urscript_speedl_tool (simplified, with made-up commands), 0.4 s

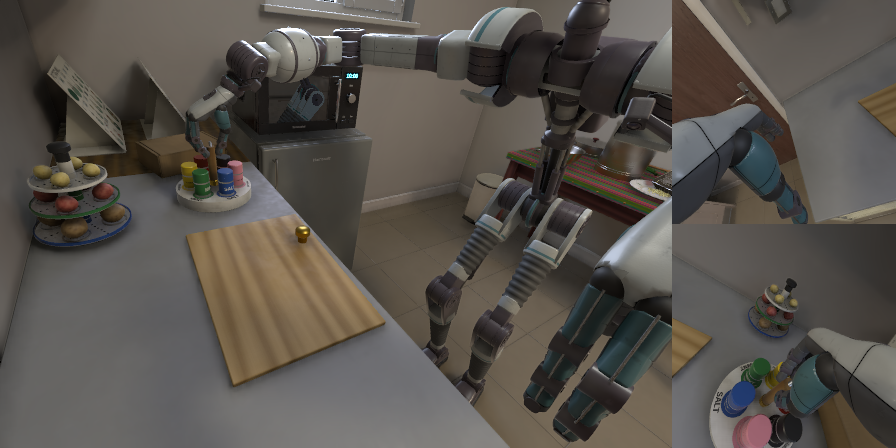R -317 347 890, 1 100 0, -92 1 -40, 13, tips 21 40 153, 30 73 154, 6 73 154. L 246 232 186, 0 100 0, 79 0 62, 119, tips 22 14 152, 30 -130 154, 6 -130 154. Base. Camera 1311, 5 53 85, 100 -10 0

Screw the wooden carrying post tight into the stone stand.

right: speedl(in_tool([-0.002, 0.004, 0.002, 0.00, 0.00, 1.72]), a=5)
right: rq_move(255)
right: set_thumb([0.000, 0.000, 0.000])
right: set_index([0.000, 0.000, 0.000])
right: set_middle([0.000, 0.000, 0.000])
left: speedl(in_tool([0.000, 0.000, 0.000, 0.00, 0.00, 0.00]), a=5)
left: rq_move(0)
left: set_thumb([0.000, 0.000, 0.000])
left: set_index([0.000, 0.000, 0.000])
left: set_middle([0.000, 0.000, 0.000])
set_base([0.000, 0.000, 0.000])
